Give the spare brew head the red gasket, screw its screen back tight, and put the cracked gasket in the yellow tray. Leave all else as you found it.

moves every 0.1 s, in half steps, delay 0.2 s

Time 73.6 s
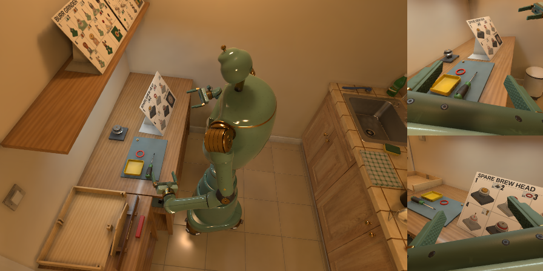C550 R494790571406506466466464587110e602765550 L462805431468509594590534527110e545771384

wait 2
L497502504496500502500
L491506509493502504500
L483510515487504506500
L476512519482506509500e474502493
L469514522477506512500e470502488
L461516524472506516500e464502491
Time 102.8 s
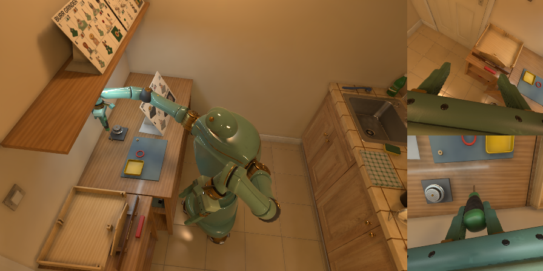C550 R368784504506599491502490400028e432746528 L497696332435574483475500597085e575713342

R496492622513558503500
R497498607510552503500
R498508574508536503500
R500518543506520502500
R501518518
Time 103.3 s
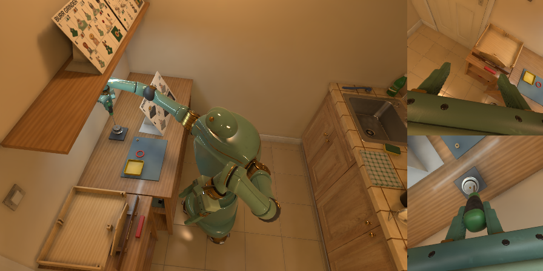C550 R367782534501600498453498412028e436749536 L497696332435574483475500597085e575713342

R499512504
R500506500
hold
hold
hold
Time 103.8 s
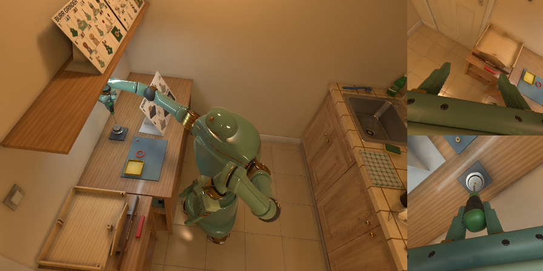C550 R367786538500600500449500414028e437751538 L497696332435574483475500597085e575713342

hold
hold
R502498497 L504498498
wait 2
R502498501
hold
R500502500
R497526500
R496548502
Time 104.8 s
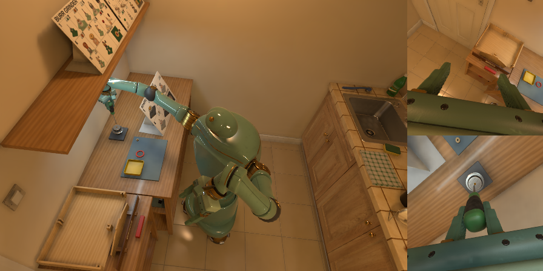C550 R367786537500600500449500414028e437751538 L497696332435574483475500597085e575713342

R498542503
R499518502
R501508498
R503510500
R502510501500480500500
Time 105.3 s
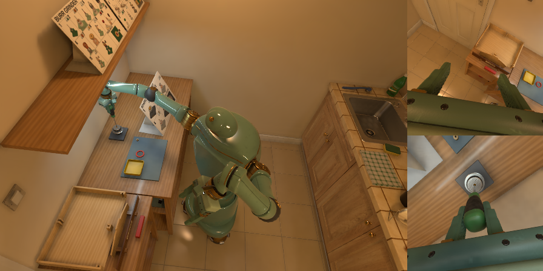C550 R366794538500600500449500414028e438753539 L497696332435574483475500597085e575713342

R503508502500432500500
R503508502500394500500 L499500502
R502506501501380498500
R502506501503378500500
R503506502503378500500
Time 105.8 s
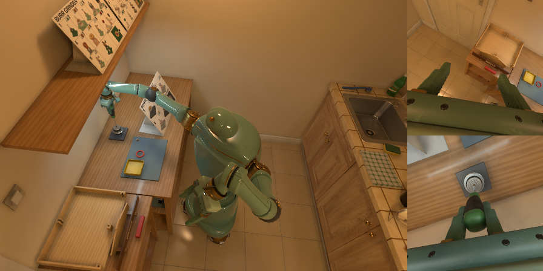C550 R367795537499600500489500401028e438754540 L497696332435574483475500597085e575713342

R503506505502378501500
R503506505500378500500
R502506504503378500500
R502506504503378500500
R501506506502376501500
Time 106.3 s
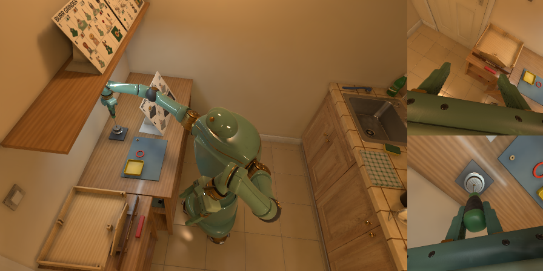C550 R367795537499600499584500445028e439755540 L497696332435574483475500597085e575713342

R499506507502378501500
R499506507502378501500
R498506506502378501500
R498506506502378501500
R498506506502378501500
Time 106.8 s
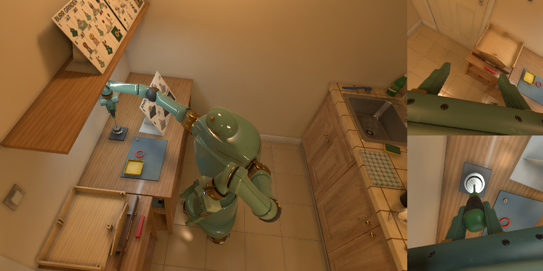C550 R368795538500600499586500551028e439755540 L497696332435574483475500597085e575713342

R496506505502378501500
R498506503502378501500
R498506503502378501500
R498506503502376501500
R496506502502376501500
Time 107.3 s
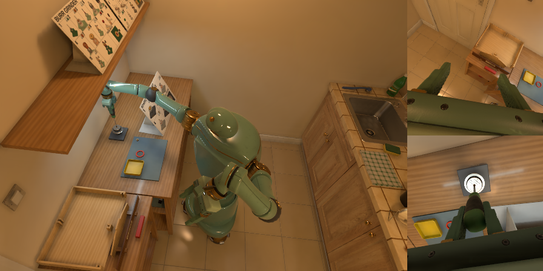C550 R367795538500600500482500598028e438754540 L497696332435574483475500597085e575713342

R496506502502378501500
R496506502500378500500
R497506500500378500500
R498500499500400500500
R500490500500446500500
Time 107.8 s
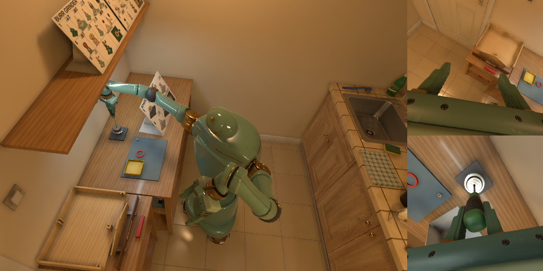C550 R367795538500600500408500538028e438754539 L497696332435574483475500597085e575713342

R500484503500506500500
R502486501500566500500
R503494502500604500500
R503498502500618500500
R503498502500620500500
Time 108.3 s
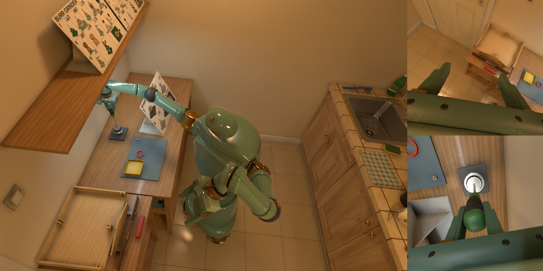C550 R366793538500600500403500525028e437754539 L497696332435574483475500597085e575713342

R503498500500620500500
R503498500500620500500
R503500500500620500500
R504500501500622500500
R503498500500622500500
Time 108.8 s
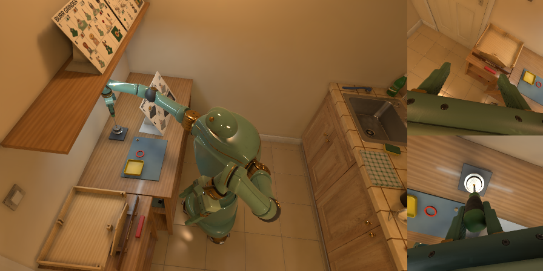C550 R367793538500600500467500594028e438754539 L497696332435574483475500597085e575713342

R504498498500620500500
R502498497500620500500
R502498497500620500500
R501498498498622499500
R501500498498622499500
